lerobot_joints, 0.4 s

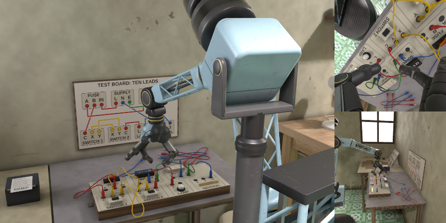R joints 5 5 10 108 -3 67 -23, 584 36 958, 0 -3 -100, 87 49 -1, 44, tips 0 -35 159, 30 125 157, 0 32 161, -30 124 157. Torso joints 239. Camera -469 645 1519, 82 -51 -27, -53 -85 0
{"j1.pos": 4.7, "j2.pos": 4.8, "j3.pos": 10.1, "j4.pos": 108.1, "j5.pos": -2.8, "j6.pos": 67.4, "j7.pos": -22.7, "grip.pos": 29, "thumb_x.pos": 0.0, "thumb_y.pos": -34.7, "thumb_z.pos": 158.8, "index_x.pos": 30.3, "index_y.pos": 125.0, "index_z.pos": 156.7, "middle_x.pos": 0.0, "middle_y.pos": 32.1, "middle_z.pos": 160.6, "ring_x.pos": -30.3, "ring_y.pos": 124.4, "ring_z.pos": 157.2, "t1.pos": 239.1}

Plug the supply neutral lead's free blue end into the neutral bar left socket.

{"j1.pos": 6.4, "j2.pos": 13.7, "j3.pos": 9.0, "j4.pos": 96.4, "j5.pos": -2.7, "j6.pos": 68.5, "j7.pos": -27.4, "grip.pos": 18, "thumb_x.pos": 0.0, "thumb_y.pos": -27.7, "thumb_z.pos": 157.8, "index_x.pos": 30.3, "index_y.pos": 125.1, "index_z.pos": 156.9, "middle_x.pos": 0.0, "middle_y.pos": 21.7, "middle_z.pos": 160.2, "ring_x.pos": -30.3, "ring_y.pos": 124.6, "ring_z.pos": 156.9, "t1.pos": 239.0}
